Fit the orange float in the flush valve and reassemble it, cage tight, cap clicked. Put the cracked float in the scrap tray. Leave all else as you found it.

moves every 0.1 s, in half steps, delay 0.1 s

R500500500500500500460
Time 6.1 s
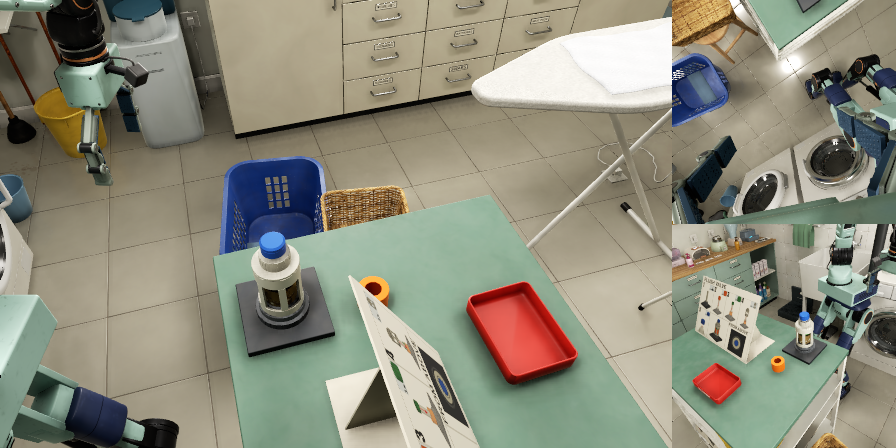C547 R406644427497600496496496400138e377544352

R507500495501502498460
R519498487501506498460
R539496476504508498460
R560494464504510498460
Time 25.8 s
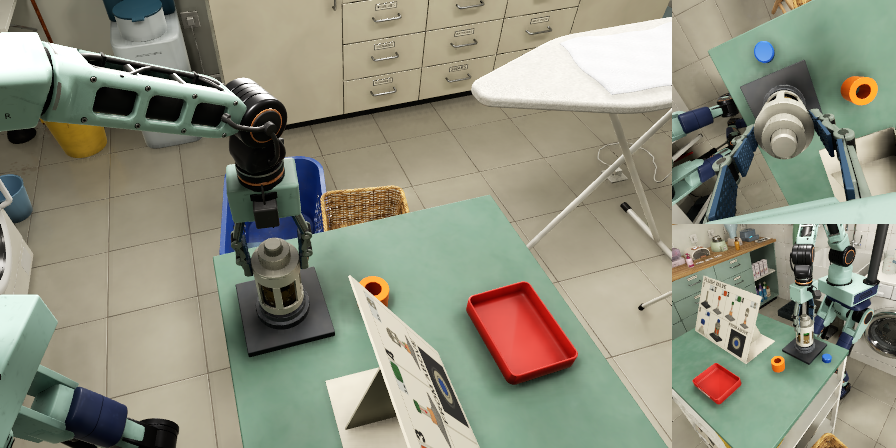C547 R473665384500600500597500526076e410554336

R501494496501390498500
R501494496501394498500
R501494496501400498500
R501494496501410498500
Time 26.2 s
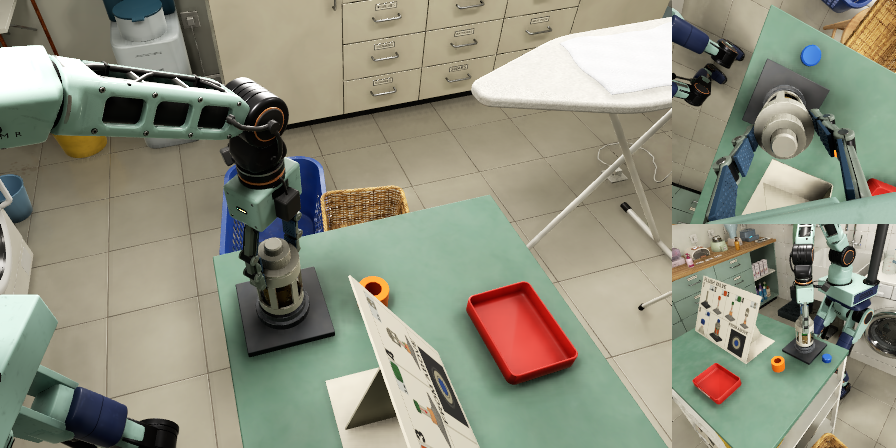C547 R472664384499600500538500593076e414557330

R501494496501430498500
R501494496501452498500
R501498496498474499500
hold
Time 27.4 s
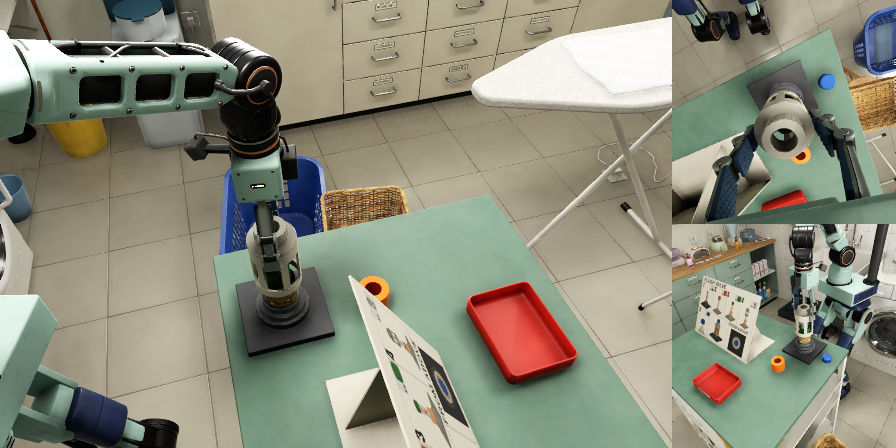C547 R473649383500600500490500600076e409554327

R499418502499520502500
R499426502500530500500
R498436499500534500500
R502448483500538500500
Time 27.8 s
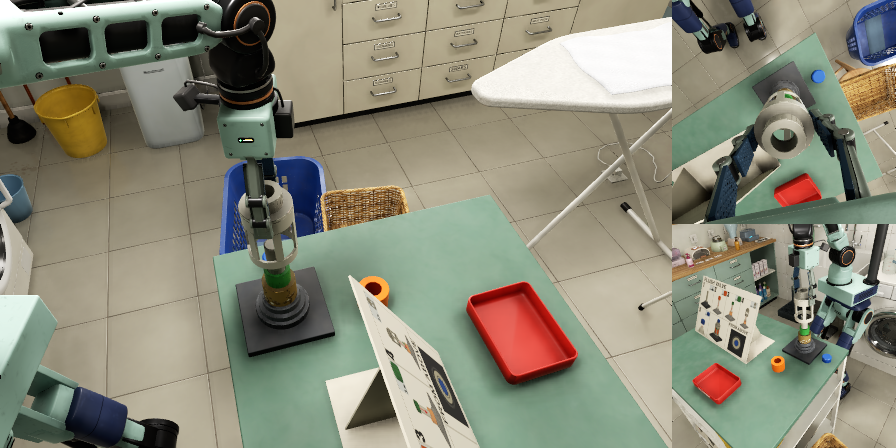C547 R473630383500600500507500600076e403551329

R504462464500538500500
R504488437500538500500
R505514415500538500500
R506542407500538500500
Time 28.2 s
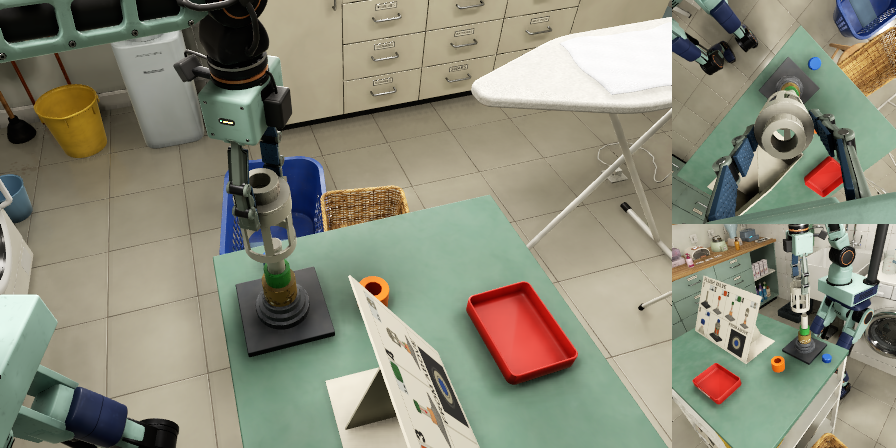C547 R473624376500600500532500595076e399548328

R505562415499536502500
R504580427499536502500
R504590440500538500500
R502596454498538499500e517508480
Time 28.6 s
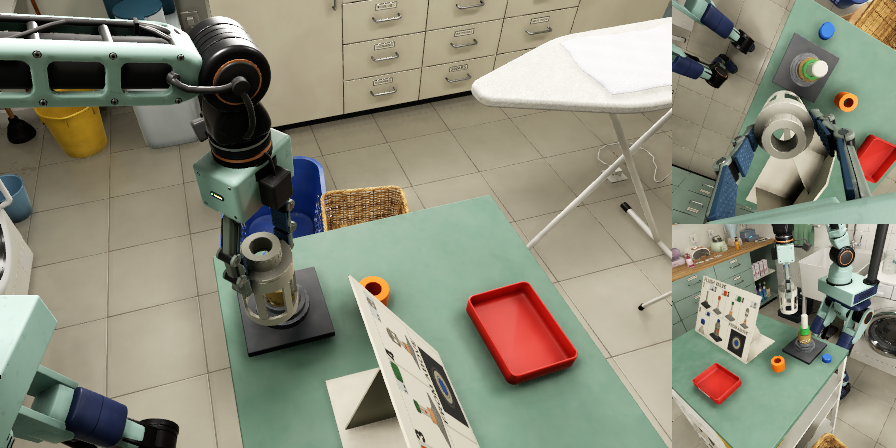C547 R474639356499600501560500580076e395547323

R503600466498538499500e527512481
R504596477500536500500
R502590486500536500500
R499578492498530499500
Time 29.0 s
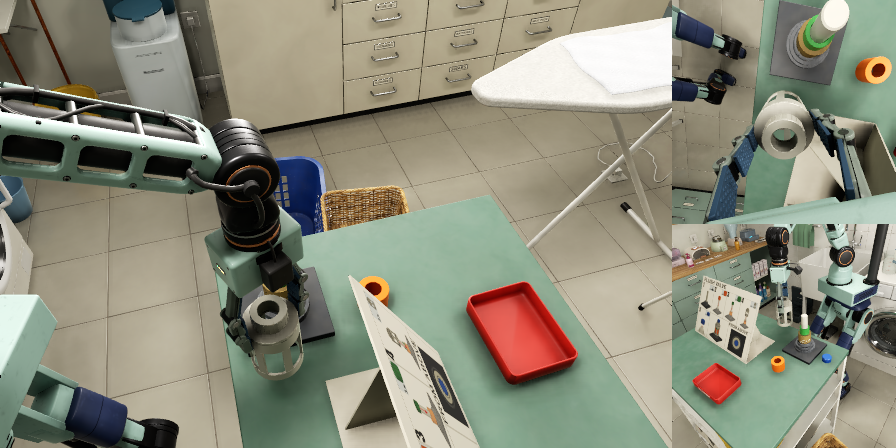C547 R474661349499600501580500560076e403551320

R501564496498524499500
R501548498
R500534500501504498500
R497524500
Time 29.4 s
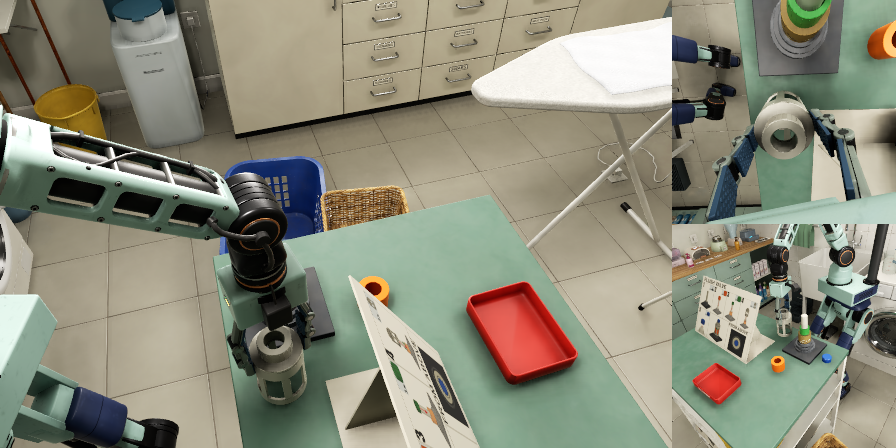C547 R474674348499600500588500548076e408554320

R500514500500500500524
R500506500
R500502500
hold
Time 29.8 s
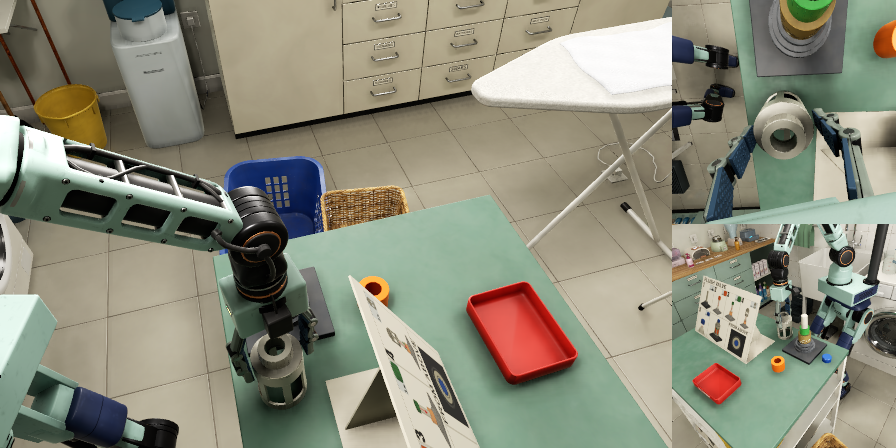C547 R474677348500600500588500547090e409554320

hold
hold
R500484500
R500464500
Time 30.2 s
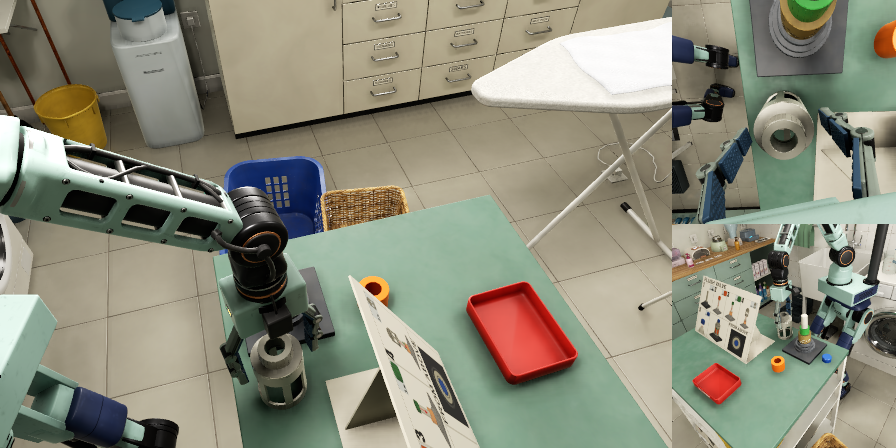C547 R474676348500600500588500547100e409554320

R500438500
R500422503500502500470
R497418519500510500500
R497422540500518500500
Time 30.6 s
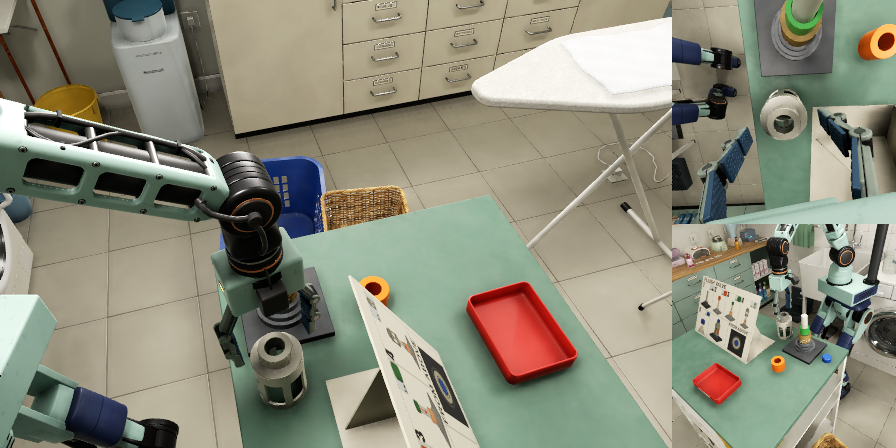C547 R474660349500600501590499544088e400550322

R495434567500528500500
R494448590499534502500
R495462595499536502500
R496472594502538501500
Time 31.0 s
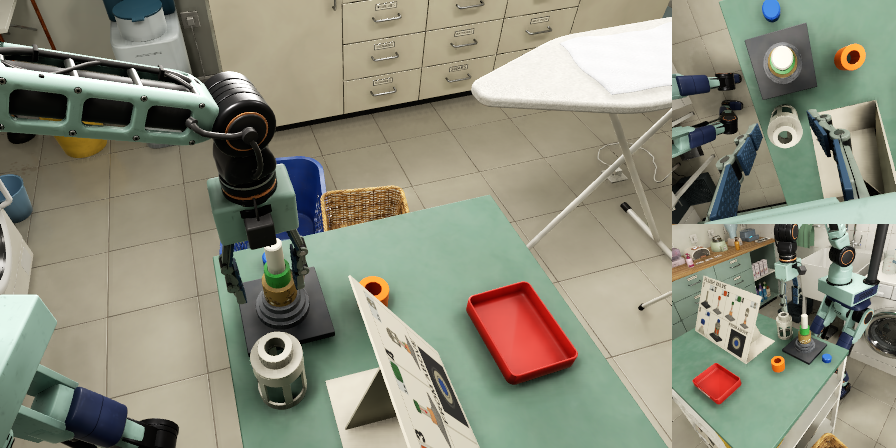C547 R473648367500600500598500522070e399549329

R495482580502538501500
R497488566502536501500
R499494547501530498500
R498496530501524498500
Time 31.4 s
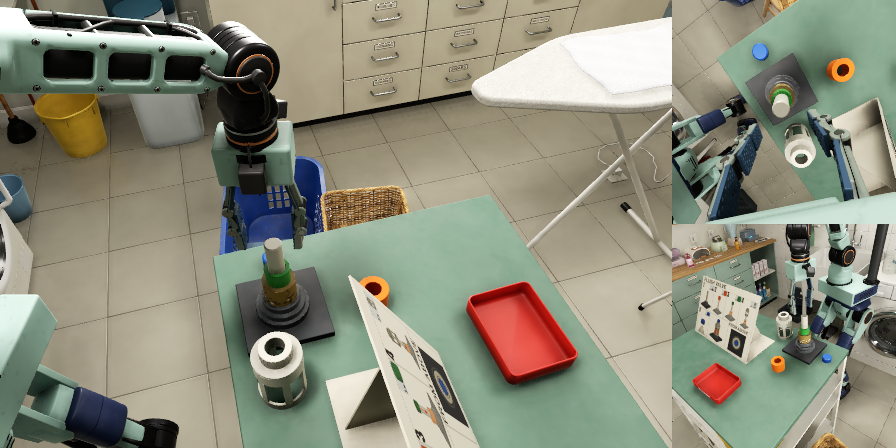C547 R473645381500600500600500498070e402550333

R498498514500514500500
hold
hold
R500500500
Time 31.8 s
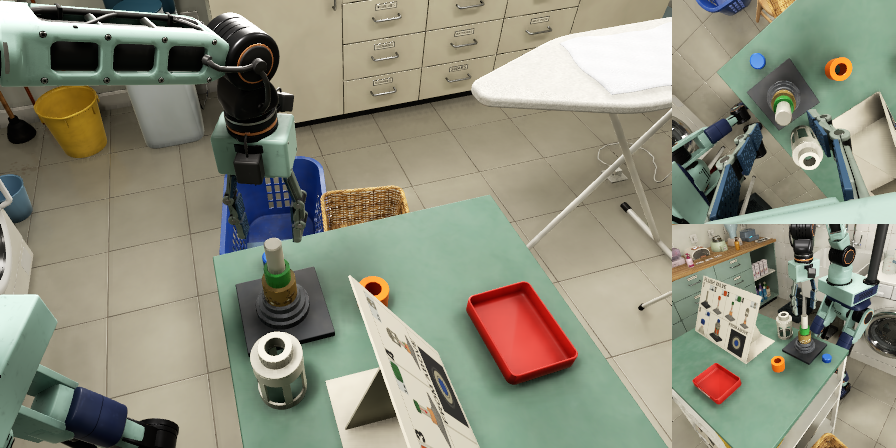C547 R473645383500600500599500489070e403550335

R499502502
R500514503
R502528501
R502548501
R500566500
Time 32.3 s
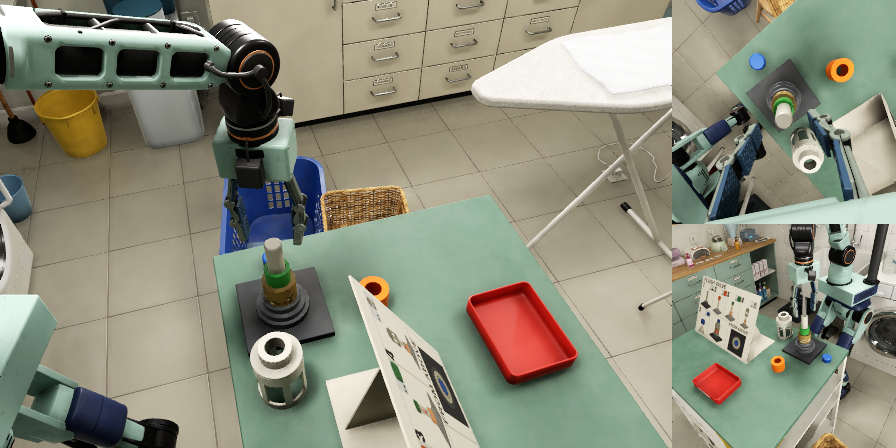C547 R473649384500600500599500489070e405551336

R500570500
R501564498
R500552500
R499544502501500498488
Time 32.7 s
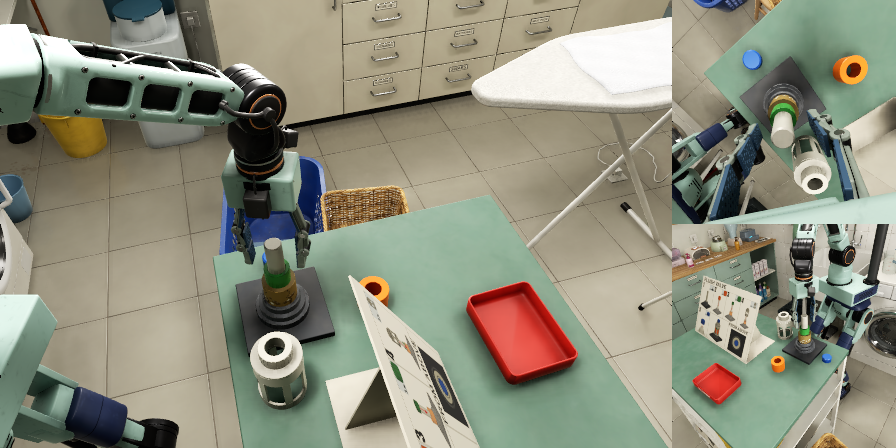C547 R473663384500600500599500489070e410554336

R500530500
R501520498
R500510500
hold
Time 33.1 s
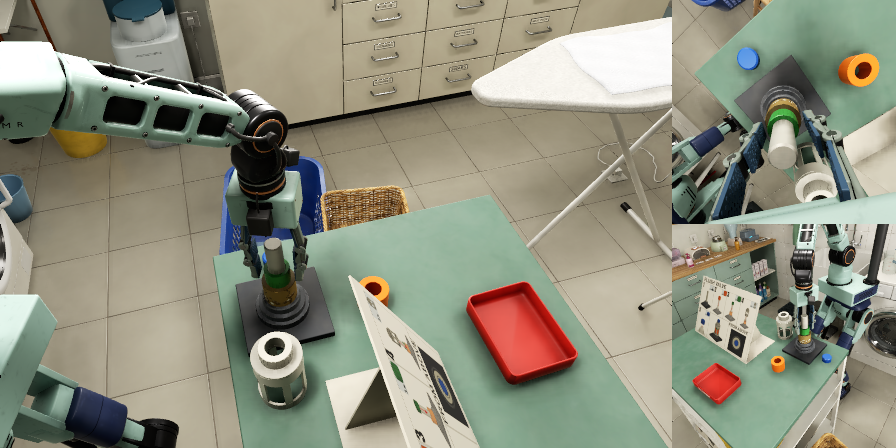C547 R473669384500600500599500489058e412556337

R500500500
R500498500500500500470
hold
hold
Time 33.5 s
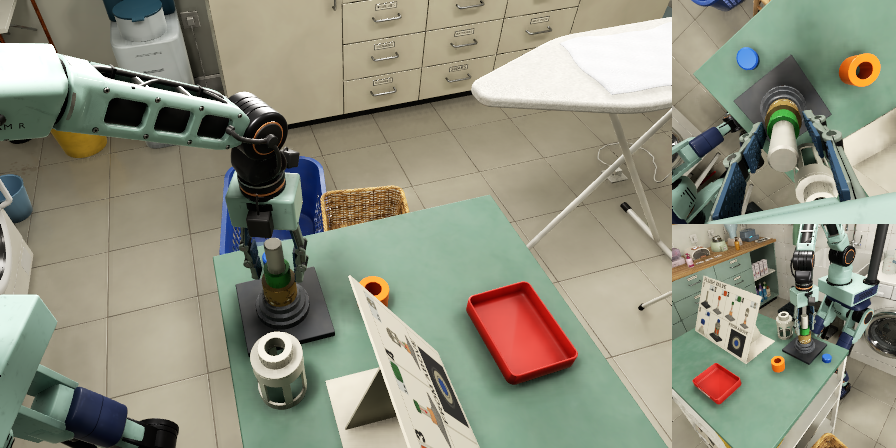C547 R473670384500600500599500489057e412556337

hold
hold
hold
hold
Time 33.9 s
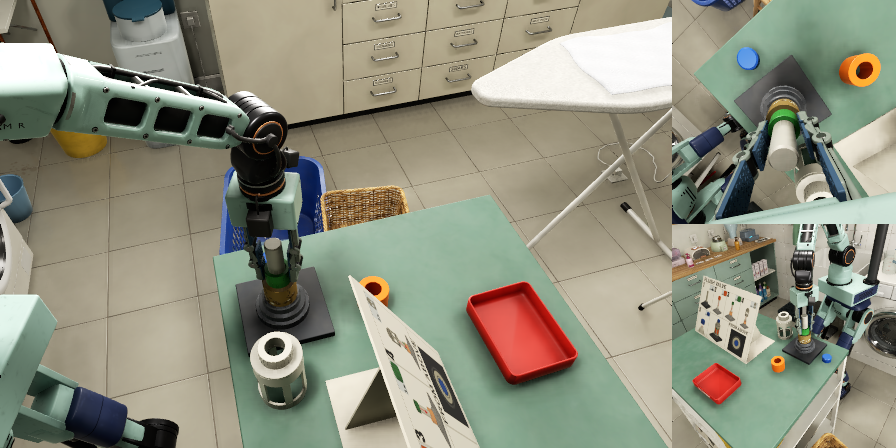C547 R473669384500600500599500489041e412556337

hold
R500482500
R500460500
R500432500
R500414500
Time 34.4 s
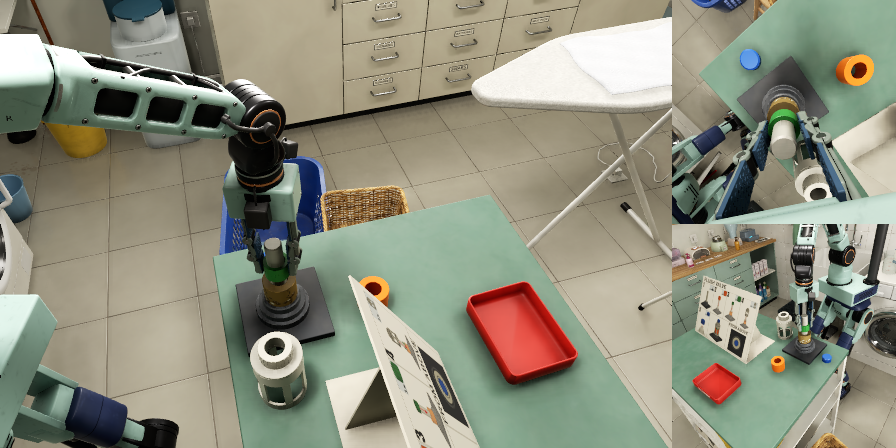C547 R473663384501600500599499489041e410554336

R500410500
R502414501
R508430509500510503500
R519454521500520503500
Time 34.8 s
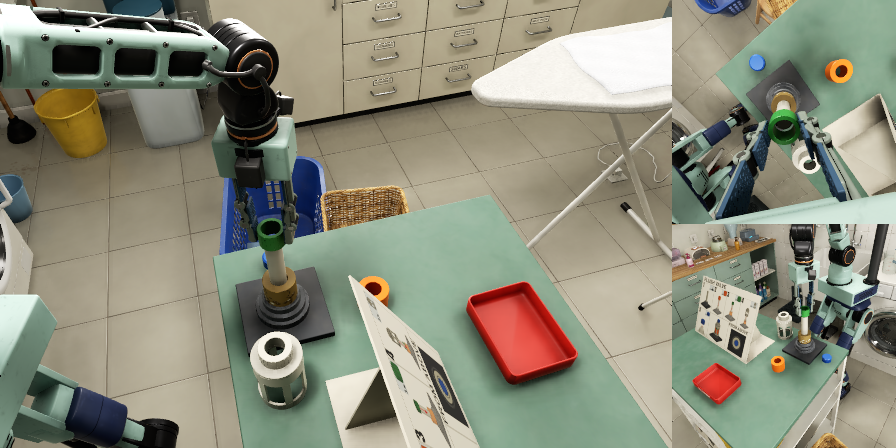C547 R473643385501600501599500487041e403550336

R539488541500528500500
R553520558500534500500
R558548565500538500500
R556568564501538498500
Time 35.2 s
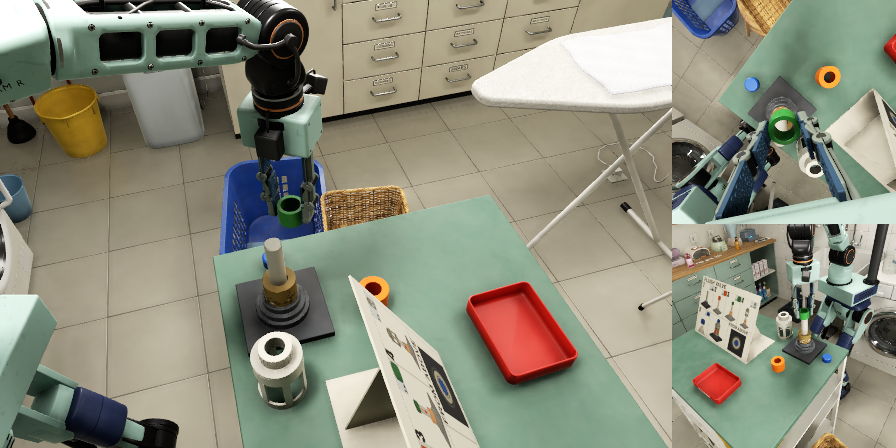C547 R482644394499600500594501466041e411555341

R553580558501538498500
R548588552501538498500
R540596545500538497500
R533600536501538496500
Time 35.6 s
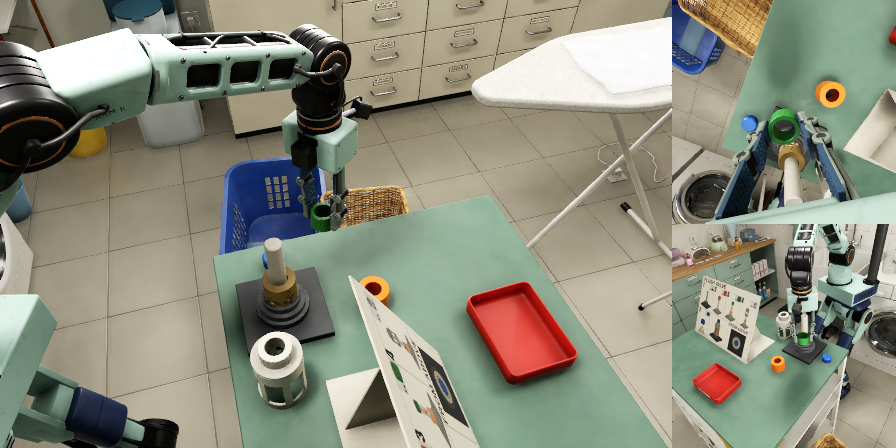C547 R494664407499600499579500438041e427572354

R525600526503538497500
R517592517501536498500
R509582511501532498500
R506568505501524498500
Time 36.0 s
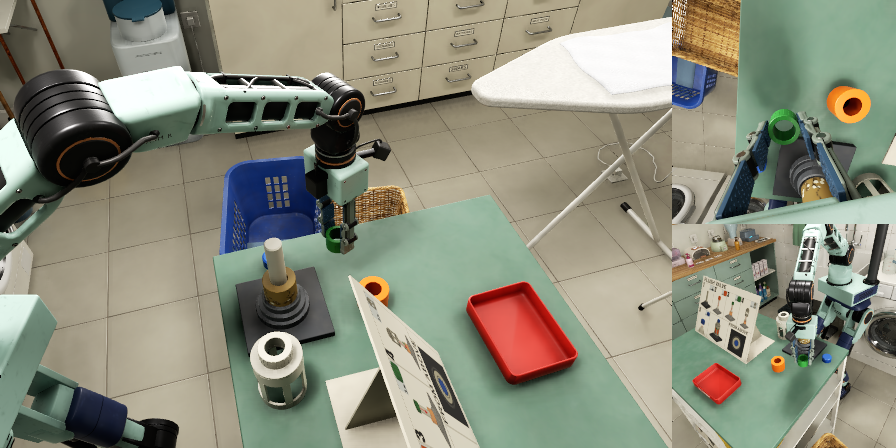C547 R497682411500600500562500421041e432581360

R502552501
R500538500500504500500
R500524500
R500516500500500500529e507508495
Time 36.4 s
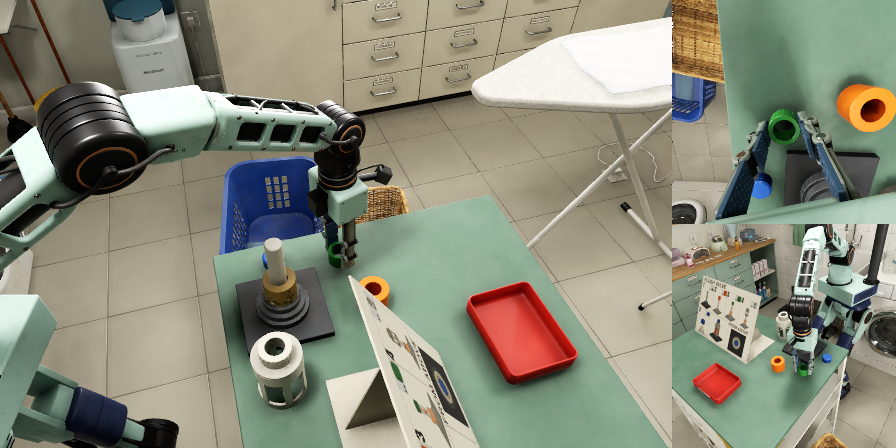C547 R498693411500600500554500416041e434586362

hold
R501502498
hold
hold
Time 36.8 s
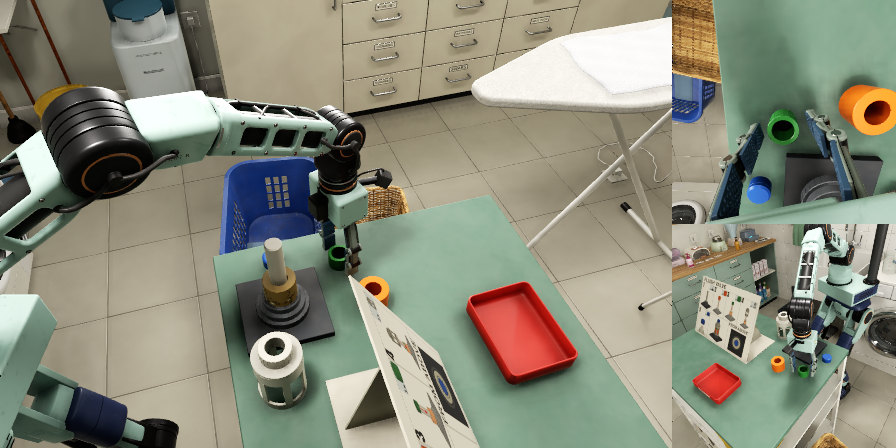C547 R498694411500600500555500416070e435587362

hold
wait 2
R500490500500500500510
R500480500
R500464500
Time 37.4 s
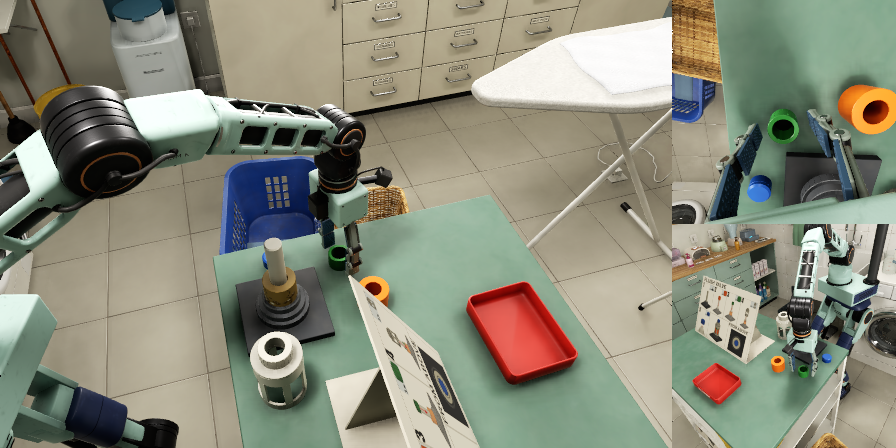C547 R498693411500600500555500416073e435587361

R498450499
R497426497502502494500
R495404496506502490500
R487390491509502487500
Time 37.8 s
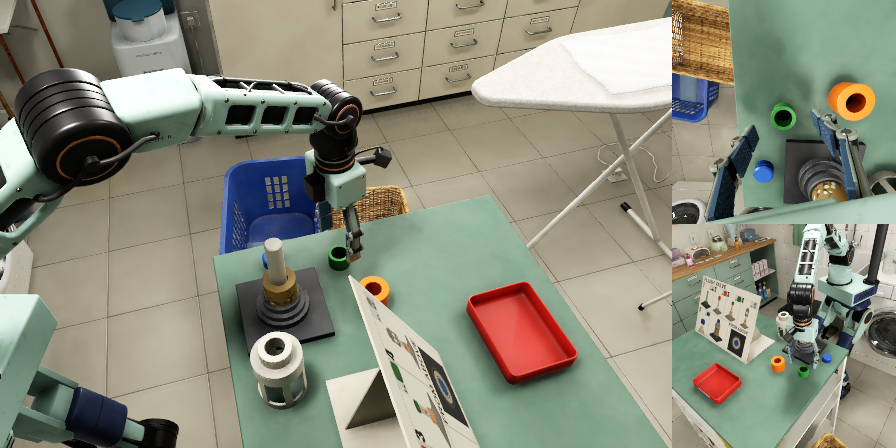C547 R497677411505600502554500416080e429576358

R482390484510504485500
R471396478510504485500
R461404469509504484500
R449416459510506482500
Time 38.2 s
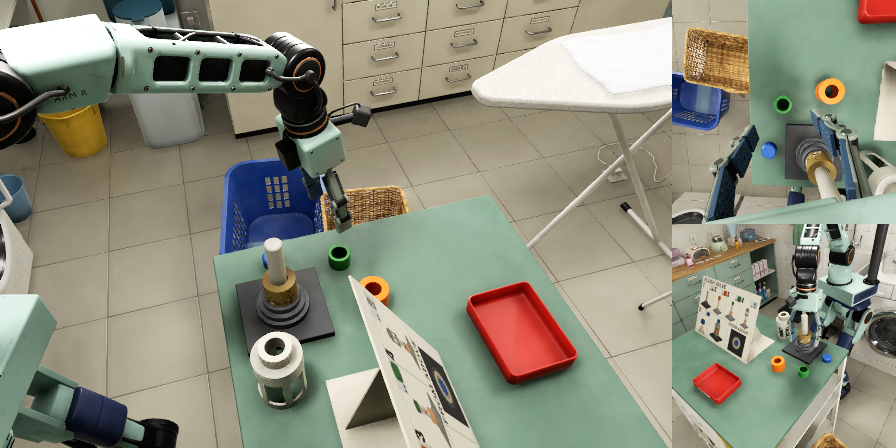C547 R493656407515598509552500415080e418562351

R438430447510506482500
R429454439510504485500
R421476435509504484500
R418502430509504484500
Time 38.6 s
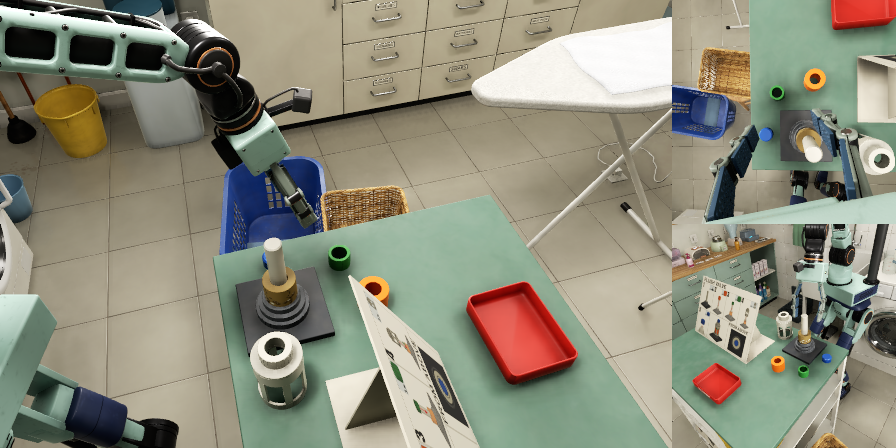C547 R479643395530594516548500413080e393546340

R419522431509504484500
R433544437509504484500
R446560446509504484500
R470564464509504484500
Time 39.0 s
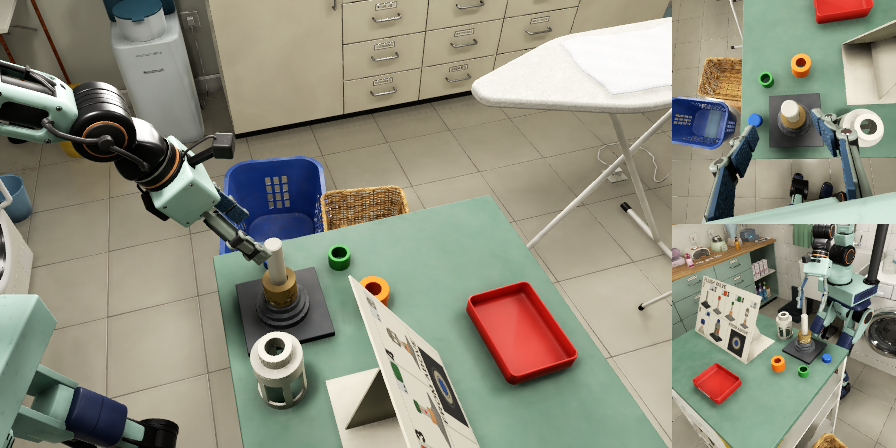C547 R462649381543587522546500411080e366541335

R490560481509504484500
R504544495506504487500
R510526501503504490500
R507514501502502494500
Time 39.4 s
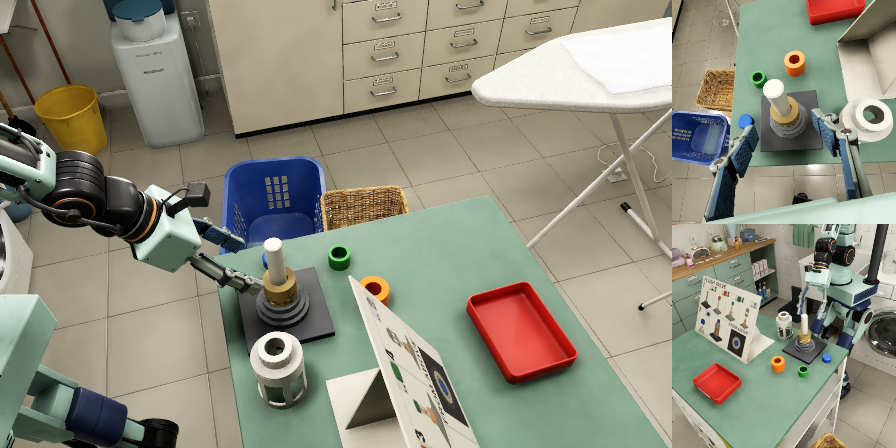C547 R461660378555580526543500410080e367541335

hold
hold
hold
R509512505
R519526508
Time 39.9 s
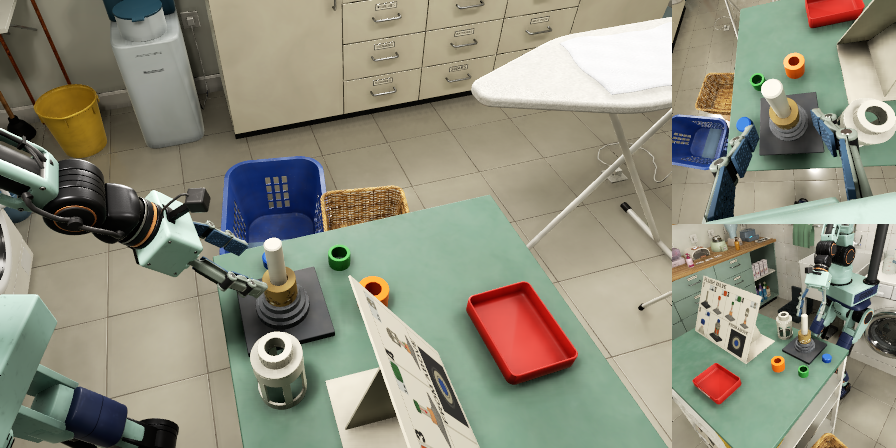C547 R461661378555579526543500410080e368541335

R530542515500500500500
R534552519
R535552517
R530540515500500500492
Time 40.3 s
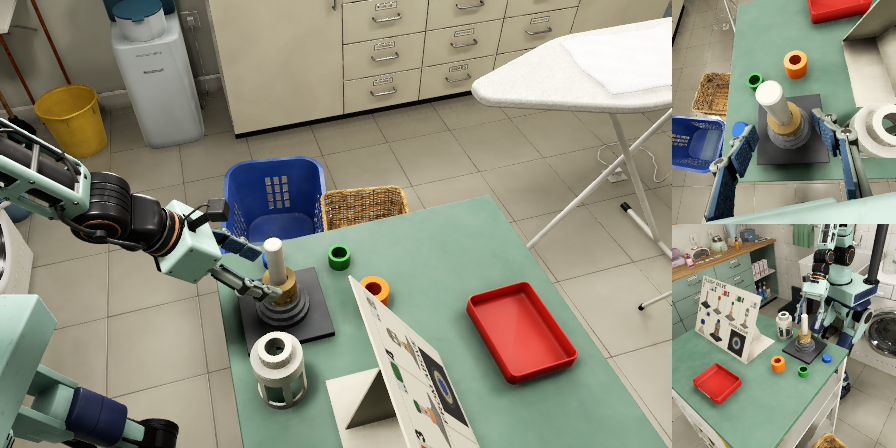C547 R467669381555579526543500410080e382543338

R521528510
R513518506
R507510504
hold
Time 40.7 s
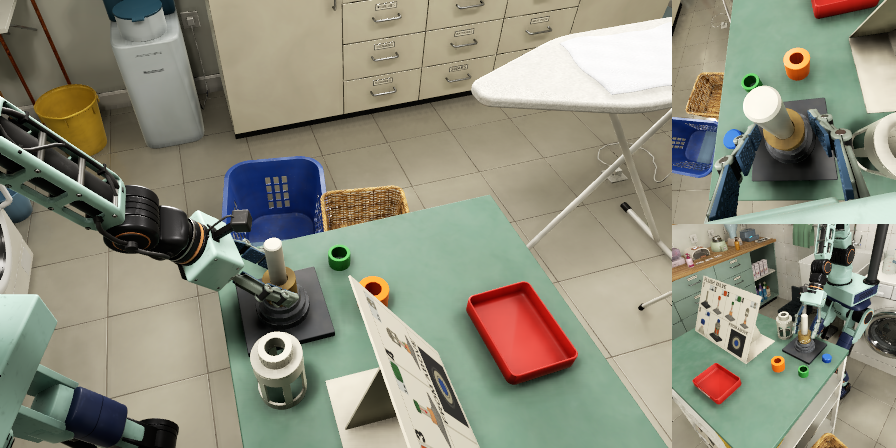C547 R472676383555579526543500410072e393546340

hold
R498498499500500500470
hold
R500500500
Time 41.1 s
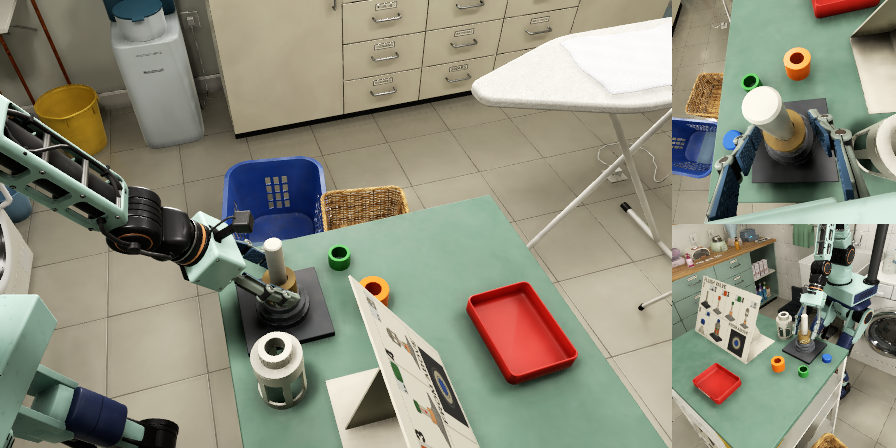C547 R472677383555579526543500410065e393546340

hold
hold
hold
hold
